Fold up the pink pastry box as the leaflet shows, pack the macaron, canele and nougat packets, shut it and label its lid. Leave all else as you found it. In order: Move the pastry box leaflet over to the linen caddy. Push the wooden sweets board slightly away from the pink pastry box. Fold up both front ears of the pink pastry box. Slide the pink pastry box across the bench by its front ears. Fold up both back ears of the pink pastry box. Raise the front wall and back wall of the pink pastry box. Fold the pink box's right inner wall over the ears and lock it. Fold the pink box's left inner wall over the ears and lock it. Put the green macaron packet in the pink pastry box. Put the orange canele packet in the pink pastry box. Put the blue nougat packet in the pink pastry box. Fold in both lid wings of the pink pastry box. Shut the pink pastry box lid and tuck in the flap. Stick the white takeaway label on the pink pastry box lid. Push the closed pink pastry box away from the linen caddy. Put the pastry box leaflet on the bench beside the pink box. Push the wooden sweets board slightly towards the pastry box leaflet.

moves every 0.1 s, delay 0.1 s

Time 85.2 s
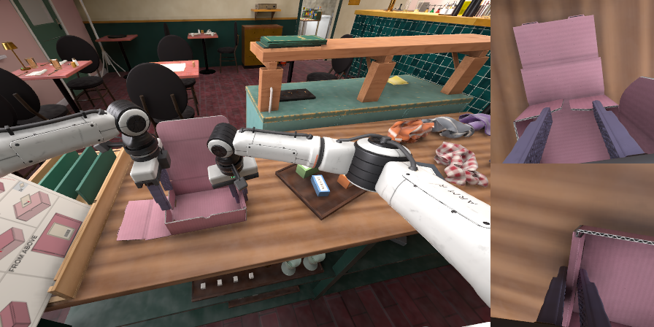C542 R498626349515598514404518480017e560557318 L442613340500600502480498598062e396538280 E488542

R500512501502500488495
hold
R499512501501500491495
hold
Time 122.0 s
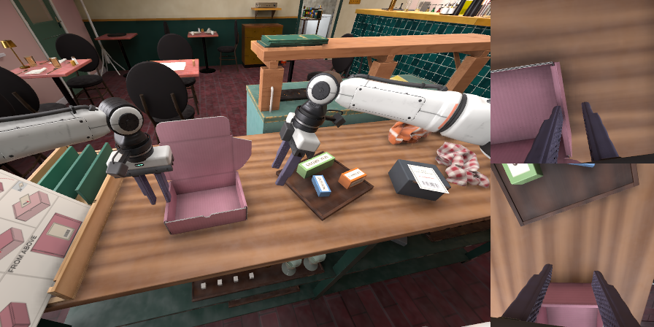C542 R528601354476597499507501400060e602536307 L440611337499600500402499479030e395533278 E488542

R549509538502486491500 L499513500
R548510539502485491500 L499512500
R547509540502485492500 L499511500
R547509540503485492500
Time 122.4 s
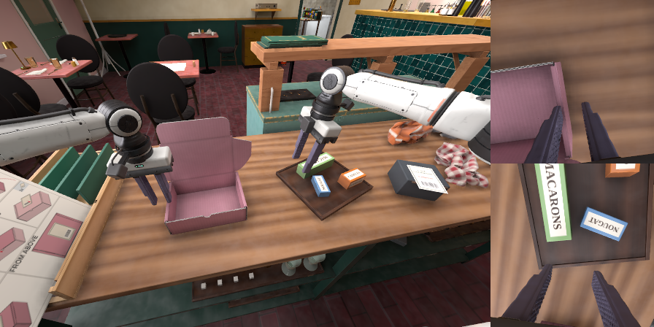C542 R550605370488599498529501404060e600537309 L440612337501600500402501479030e395534278 E488542

R547509540503485491500e479499510 Le502505502
R544508538503486492500e475500512 L499510500
R527505525502492495500e482500507
hold
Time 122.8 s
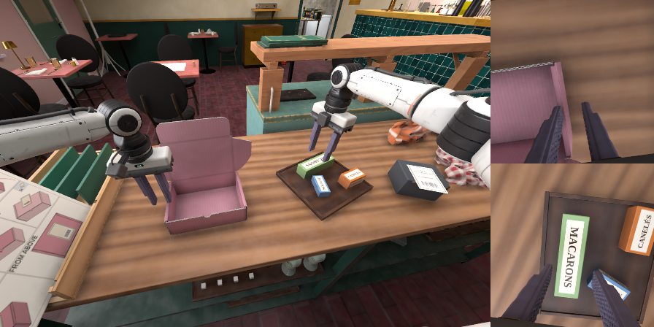C542 R569607385498600499548500412060e591538313 L440612337501600500402501479030e395534278 E488542

hold
R500500502501500499500
R500504502501500499497
R500519502
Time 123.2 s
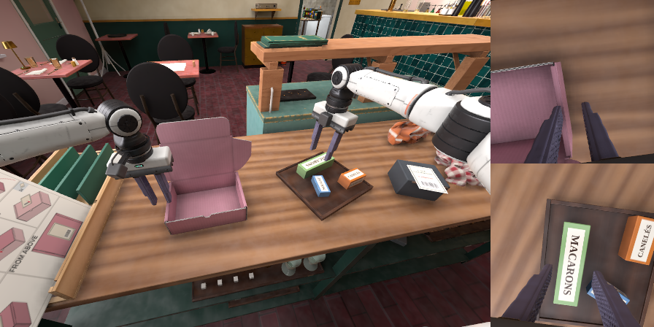C542 R570608386500600500549500413060e589537314 L440612337501600500402501479030e395534278 E488542

R500535502500500500496
R499538502
R499531502500500500497
R499517502
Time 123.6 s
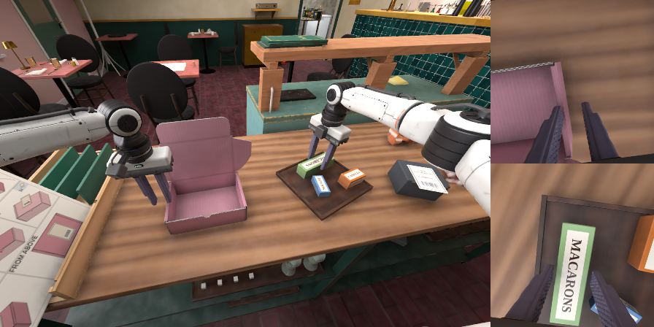C542 R570621387500600500549500413053e588543314 L440612337501600500402501479030e395534278 E488542

R499506501500500500497
hold
R500501501500500500497
hold
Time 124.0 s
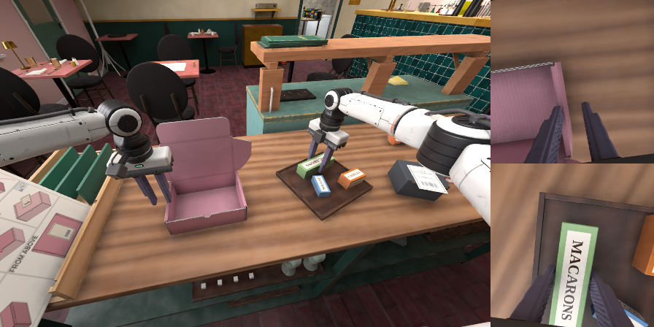C542 R570623387500600500549500413047e587545315 L440612337501600500402501479030e395534278 E488542

R500501501500500500497
hold
R500497501500500500497
R499480501
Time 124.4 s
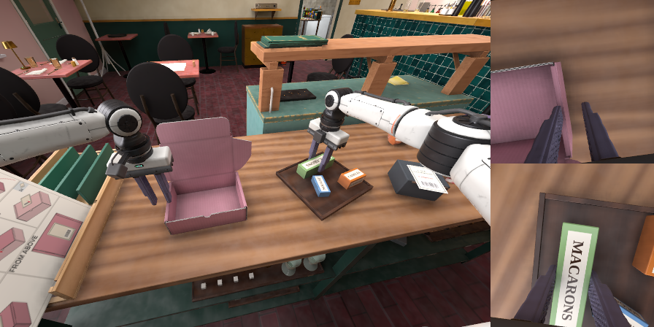C542 R570623387500600500549500413045e587545314 L440612337501600500402501479030e395534278 E488542

R498462500
R491454495499501500500
R481458489499503500500e506477498
R467473481500505500500e509481496
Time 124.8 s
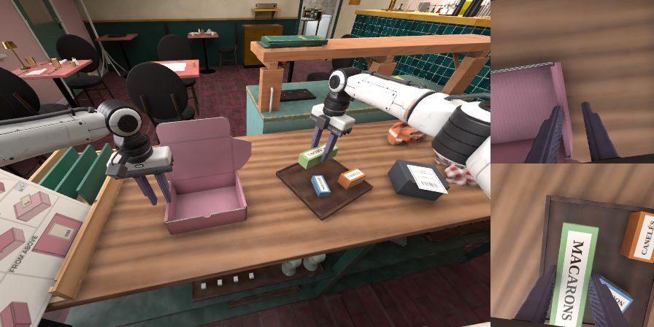C542 R567607385500600500548500412044e590539314 L440612337500600500402500479030e395534278 E488542

R456489473500506500500 Le502500501
R451498470499507500500
R450499470499507500500
R449500469499507500500
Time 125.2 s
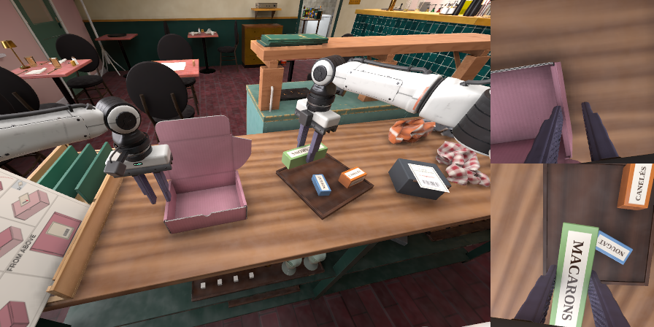C542 R548601373500600501539501408044e593533312 L440611337501600500402501479030e395532278 E488542

R449501469499507500500e488498505
R450502469499507501500e484496506 Le500506502
R450501470499507501500e480496507
R451501472499507500500e475499508
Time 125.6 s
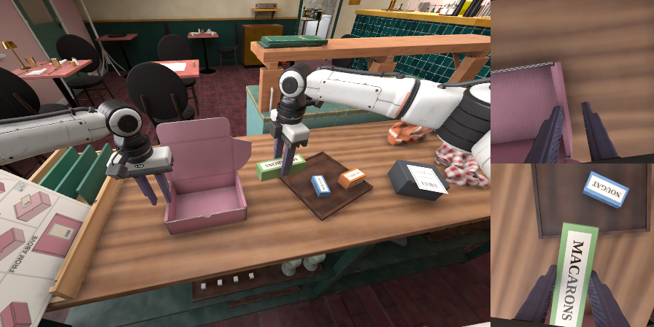C542 R527602359500600501529501404044e588533314 L440612337500600500402501479030e395533278 E488542

R452501476499506500500e472500508
R453502480e470500507
R454502484499502501500e467499506
R456502488
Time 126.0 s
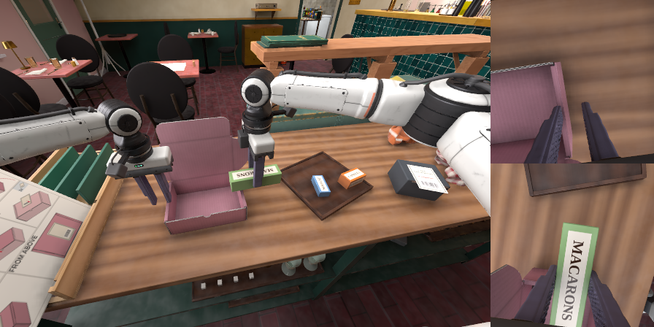C542 R506602349500600500522500403044e576532318 L440612337500600500402500479030e395534278 E488542

R458502490500501500500
R459502491
R459502492
R458502492
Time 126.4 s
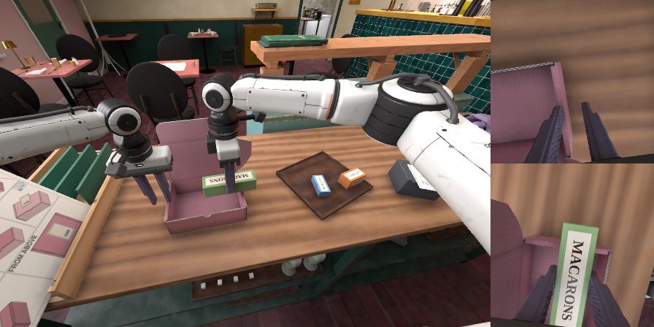C542 R487602344501600500521500402044e560533319 L440611337500600500402501479030e395534278 E488542

R461502493e466500495
R476502496e480498496
R492501500
hold
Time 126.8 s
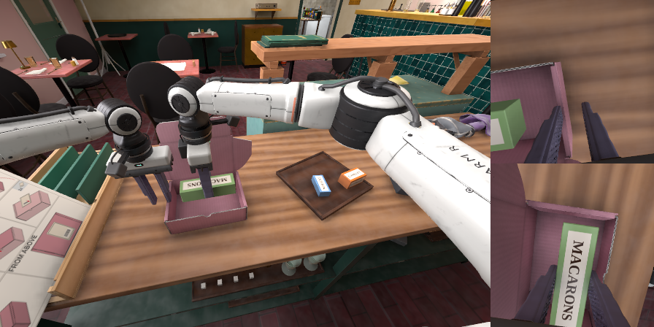C542 R474603341501600500521500402044e545533318 L440611337501600500402501479030e395534278 E488542

hold
hold
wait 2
R500501502
hold
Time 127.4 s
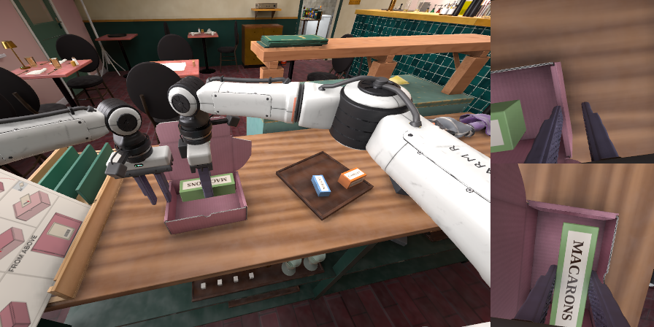C542 R474603341500600500521500402044e545533318 L440611337501600500402501479030e395533278 E488542

hold
hold
R500520501
R500538501
R500543501
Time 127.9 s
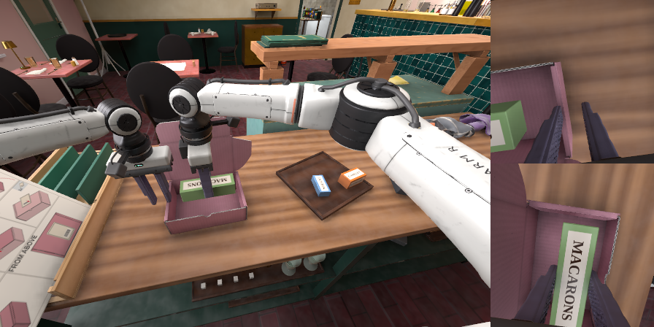C542 R475606342500600500521500402044e545535318 L440611337501600500402501479030e395534278 E488542

R499536501500499500500
R499529500
R500521500e500508499
R500511501e501502499
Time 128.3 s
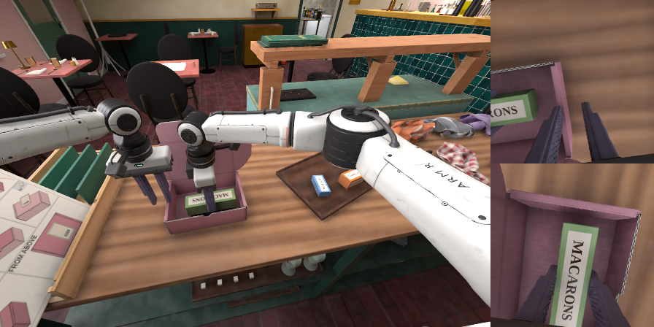C542 R474622342500600500522500402044e544544318 L440611337501600500402501479030e395533278 E488542

hold
R499501501
hold
R500501501500500500511
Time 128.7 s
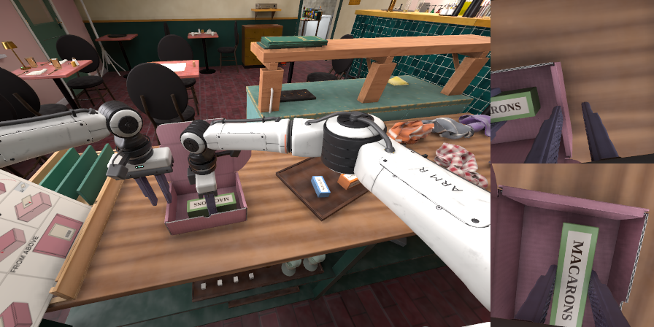C542 R474626342500600500522500402044e544545318 L440613337501600500402501479030e395534278 E488542

hold
hold
hold
R499500503502500500500
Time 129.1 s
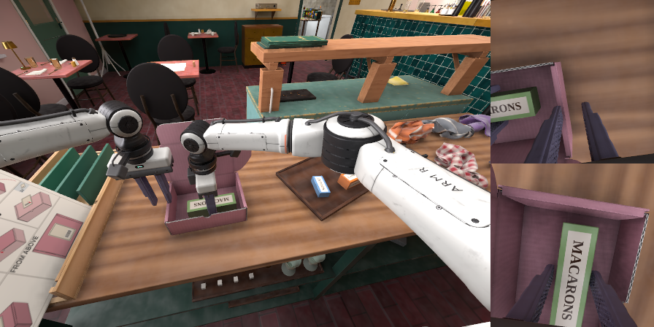C542 R475626342500600500522500402055e544545318 L440613337501600500402501479030e395534278 E488542

R498498510512500503500
R497496517524500505500
R496494521529500506500
R495492521529500507500e509487502
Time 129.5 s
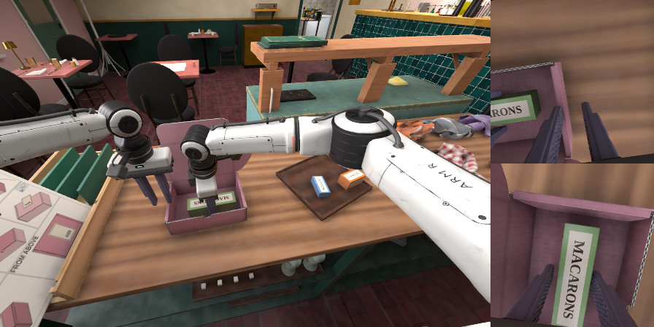C542 R474625345496598519521520404055e548543318 L440613337501600500402501479030e395534278 E488542

R495491520529500507500
R496487517527500506500
R498474504
R504462491499500500500
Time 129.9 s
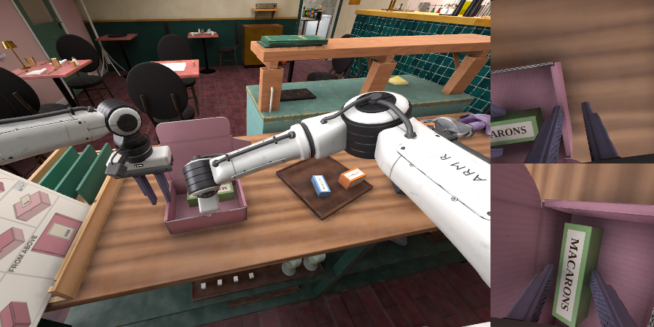C542 R472618353487578561518562423055e551536319 L440612337501600500402501479030e395534278 E488542

R518463489490500498500
R533472494486499497500e536475499 L499507500500500501500
R546486502487498496500 L498491500501504500500
R555498508490497497500 L497473499502510499500
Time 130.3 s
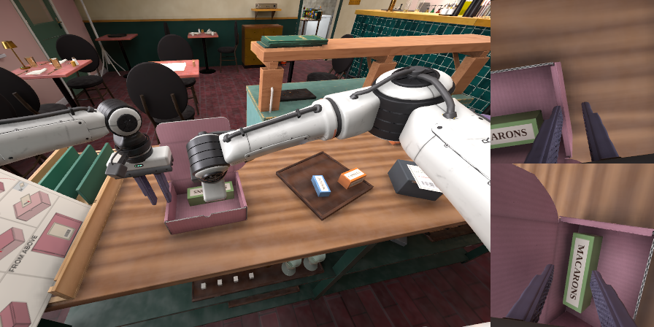C542 R480604349488585552519553417055e560528319 L440612337501600500402501479030e395534278 E488542

R559503510492497497500 L495467501505519497500e487485487
R560503510493497497500 L492474501508528496500e482490482
R559504510493497497500 L490480502508532495500e481498481
R559504510492497497500 L491482502508532494500e482501481
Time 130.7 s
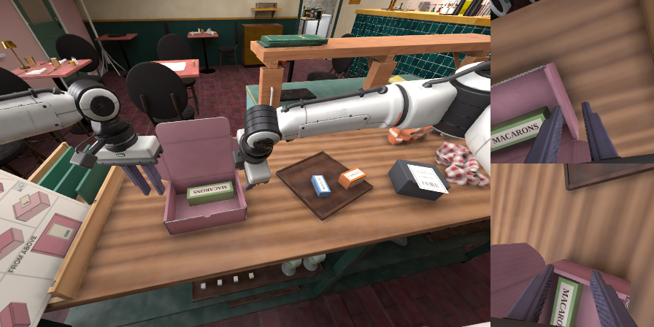C542 R504604353490591540525541412055e584527315 L437600337506600507400505507030e389529272 E488542

R559503511492497497500 L492482501508532494500
R559503511493497497500 L491482500508533494500
R559503511493497497500e531501480 L491482500508533494500
R560503510493497497500 L491482500509532495500
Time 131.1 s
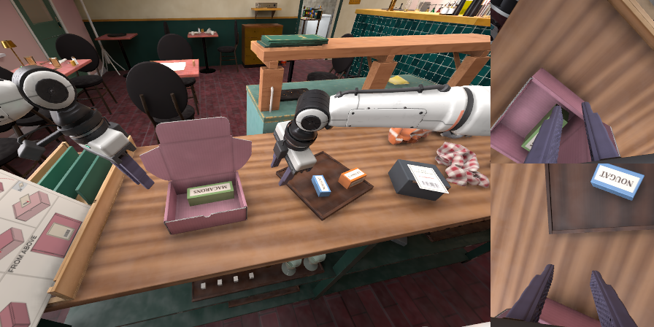C542 R530605357491595529531530410055e603529306 L434592337520597513417510554030e382530264 E488542

R559502510493498497500 L491482500509532495500
R559504510492498497500 L490483502508532495500
R559503511493497497500 L487482510508531495500
R559503511493496497500 L485483519507529495500
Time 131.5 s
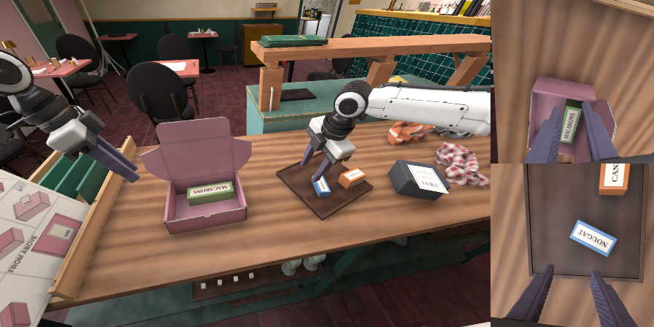C542 R557606362494598517535518408055e614531298 L429584338534593512452506588030e379532260 E488542

R559502510493497496500e506500494 L484488531504518497500e523495527
R560503510493497496500e502499498 L485495538502507499500e529492531
R560502511493497497500e499502501 L490498526
R555503509493497497500e495503505 L496500509
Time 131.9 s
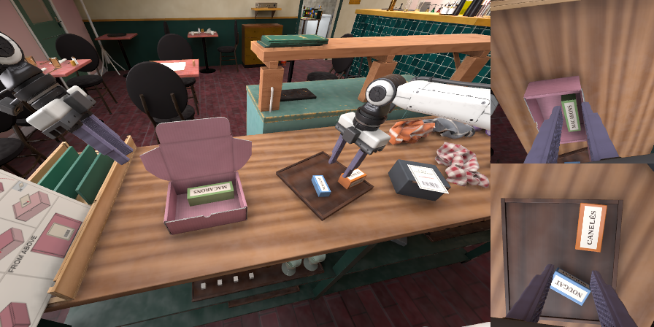C542 R583607366498600506540507409055e617532295 L423579350542590507479502598030e388531271 E488542

R533501505e496500504
R511500502e498499503
hold
L500501501
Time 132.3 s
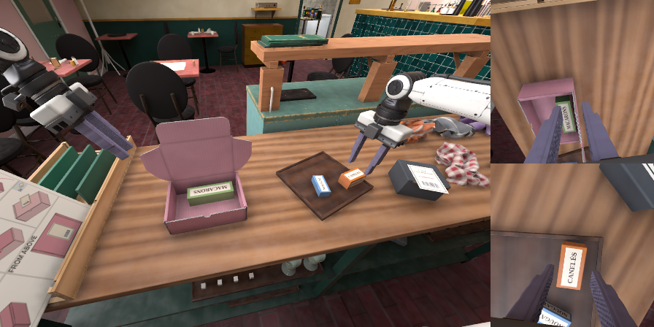C542 R598608369500600500543500409055e616532296 L422578352542590508479501598030e390531273 E488542

hold
R500503500500500500497
R499518501500500500496
R499533501
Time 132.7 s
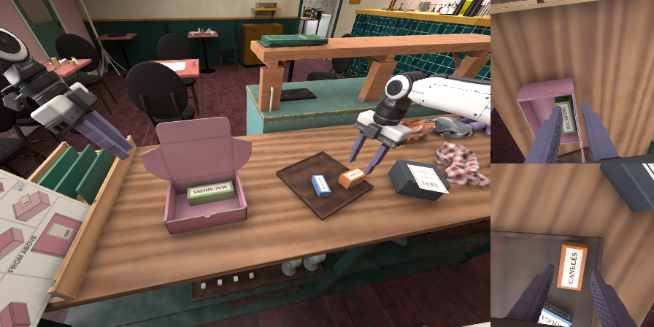C542 R598608369500600500543500410055e616532296 L422579352542591508479501598030e390530273 E488542

R500536501
R500529501500500500497
R499516500
R499505500501500500497
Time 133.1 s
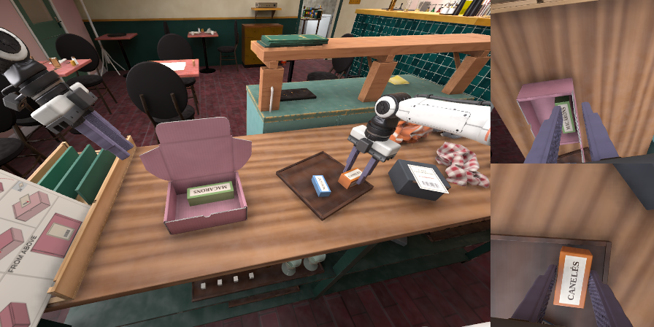C542 R598622369500600499542499409048e614537298 L422579352542591508479501598030e390531273 E488542

hold
R500499500500500500497
L500500500
hold
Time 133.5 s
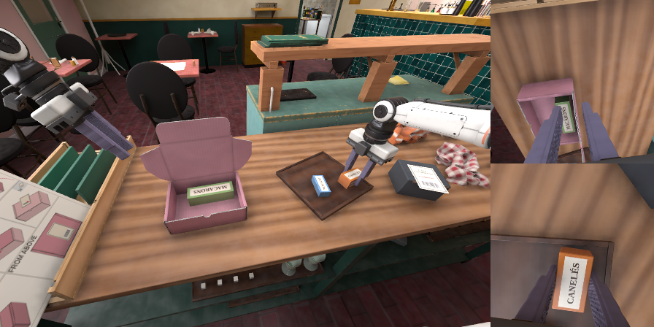C542 R598623369500600500542500409044e614538298 L422579352542591508479501598030e390531273 E488542

hold
hold
R500499500
R500499499
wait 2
R500499500
hold
R500488500
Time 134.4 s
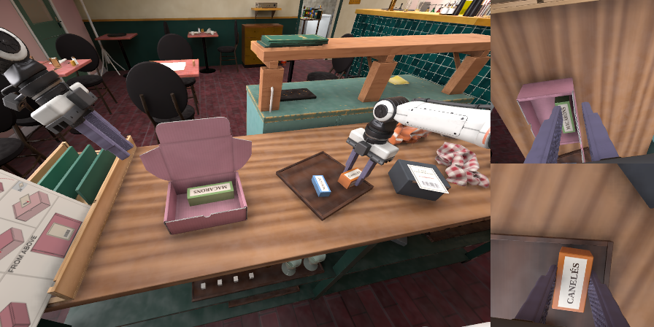C542 R598623369500600500543500410044e614538298 L422579352542591508479501598030e390530273 E488542

R500468500
R494455498e503482496
R482454495500501500500
R467465491500503500500
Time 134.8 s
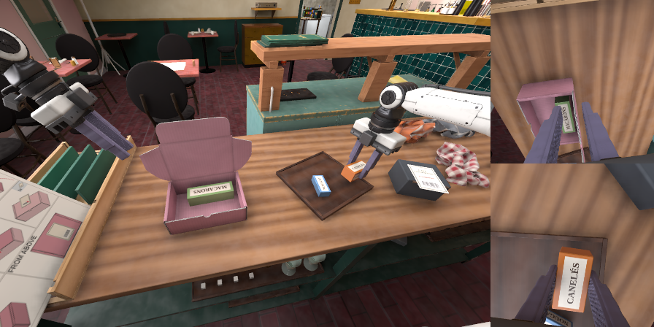C542 R596611368500600500543500409044e615533296 L422579352542591508479501598030e390531273 E488542

R453482488500504500500
R444495485499504500500e490492508
R440500484499504500500
R440500485500504500500
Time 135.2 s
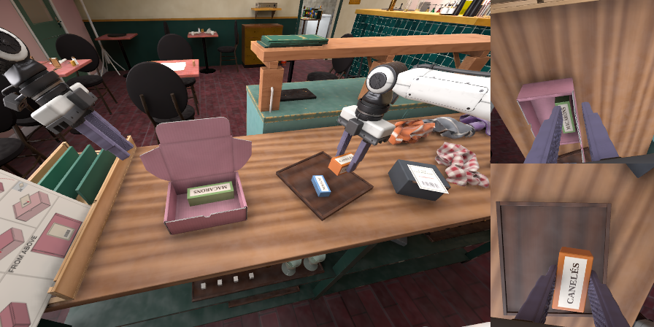C542 R574602363501600500537500407044e612528299 L422579352542591508479501598030e390531273 E488542

R441501485500504501500
R441501484499505501500e476495517
R440500484499505501500e472493518
R440499484500504500500e469495518
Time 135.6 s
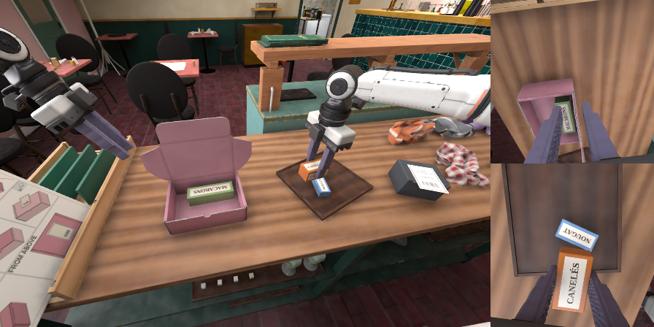C542 R548602356501600500531500405044e601526306 L422579352542591508479501598030e390530273 E488542

R441500484500504500500e465496518
R442501485500504501500e464496516
R444501486500504501500e463497514
R446501487500503501500e460499513
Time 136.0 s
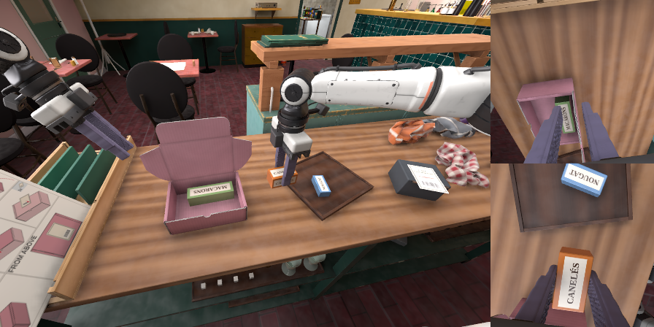C542 R526602350501600500526500403044e590525312 L422579352542591508479501598030e390531273 E488542

R449501487500502501500e459500511
R452501488500502501500e461501508
R455502490e461501506
R457502491
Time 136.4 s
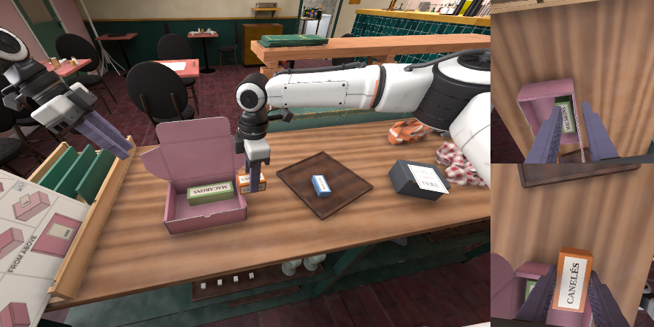C542 R503603344500600500521500402044e572524317 L422578352542591508479501598030e390530273 E488542

R458502490
R467502492500500500500
R484501497
hold
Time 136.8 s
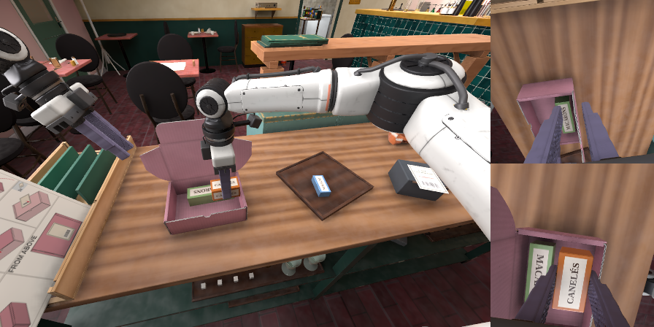C542 R485604340501600500521500402044e555526318 L422579352542591508479501598030e390531273 E488542

hold
hold
hold
R500518499
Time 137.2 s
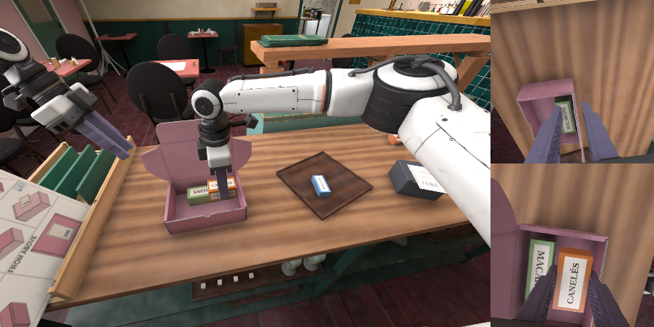C542 R485604340500600500521500402044e556526318 L422579352542591508479501598030e390531273 E488542

R500536498e498516502
R500540498e496518502
R500534500e497516501
R500527500e498513500
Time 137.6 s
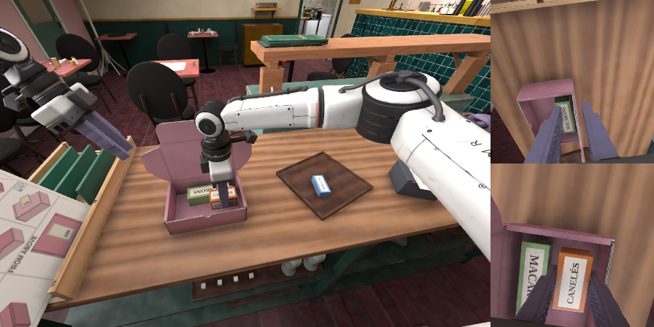C542 R485616340500600500521500402044e555532318 L422579352542591508479501598030e390531273 E488542

R500519500
R500509501
hold
hold
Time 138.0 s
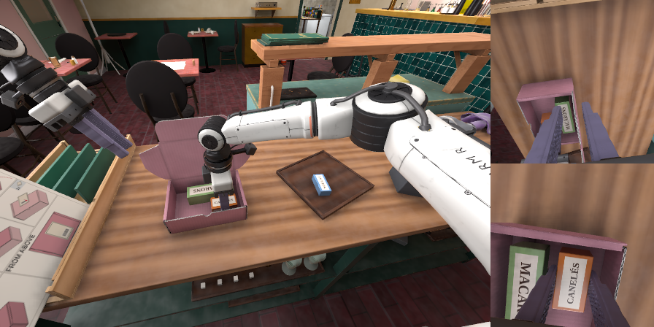C542 R485624340500600500521500402044e554535319 L422577352542591508479501598030e390530273 E488542

hold
R500500500500500500508
hold
hold
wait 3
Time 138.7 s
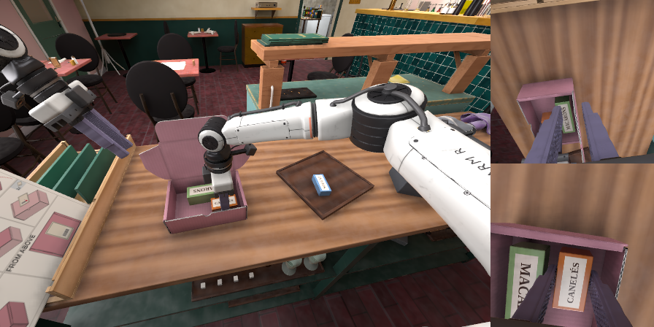C542 R485624340500600500521500402052e554535319 L422577352542591508479501598030e390530273 E488542

R500488500
R500467500
R505453501500503500500
R512452502500508500500e515472497
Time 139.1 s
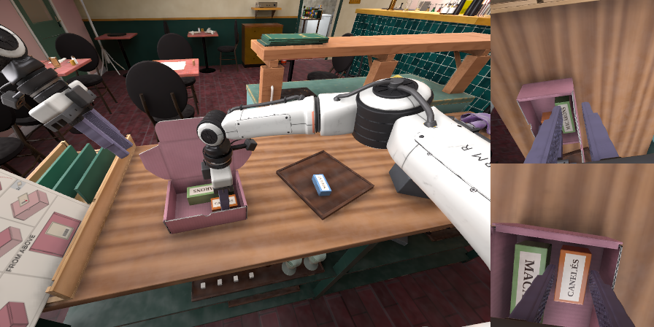C542 R485617340500600500521500402052e555532318 L422577352542591508479501598030e390530273 E488542

R527466507500516500500
R545486512499527500500
R556500515499534500500
R560504515500536500500e548497492
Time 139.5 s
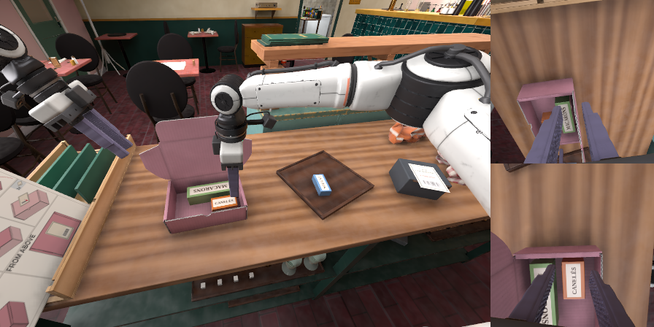C542 R497602343500600500496500400052e567523317 L422577352542591508479501598030e390530273 E488542

R559504515500536500500e545496489
R559504515499535500500e542498487
R559505515499535499500
R559504515500536499500
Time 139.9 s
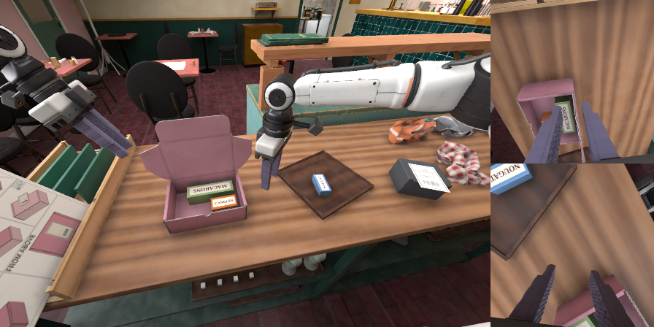C542 R526604351499600500440500420052e591523311 L422577352542591508479501598030e390530273 E488542

R559504515500536499500
R559504515500535500500
R559504516500535500500e527502483
R560504516500535499500
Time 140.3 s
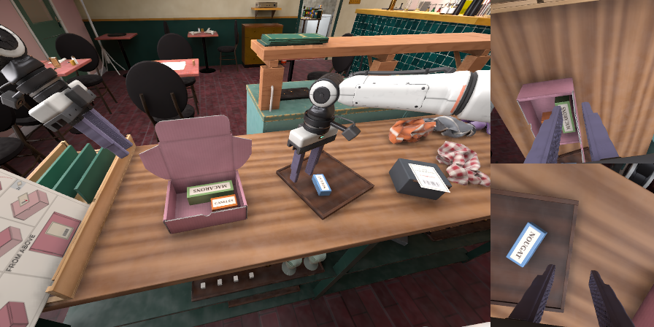C542 R548606356499600500410500457052e603525305 L422577352542591508479501598030e390530273 E488542

R546503512500527499500
R522502505500513499500
hold
hold
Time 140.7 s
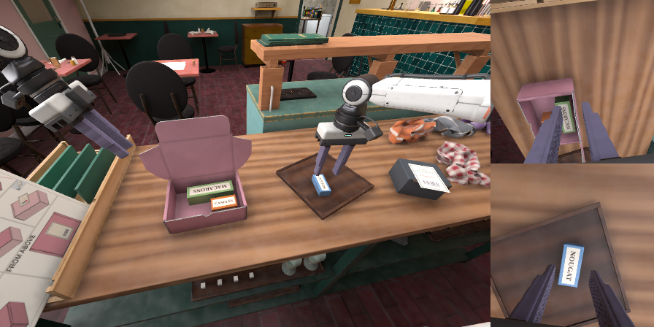C542 R567608361500600500400500494052e610526300 L422577352542591508479501598030e390530273 E488542

hold
hold
R501518501500501500497
R502535501500501500496
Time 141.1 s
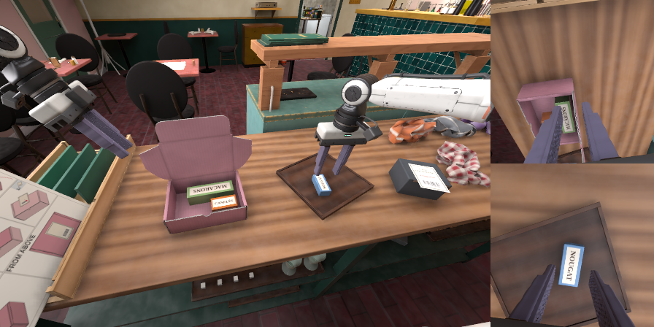C542 R567608361500600500400500494052e609527301 L422577352542591508479501598030e390530273 E488542

R502538500
R500529501e496507504
R499516500e497504503
R500505500500500500497e500502500
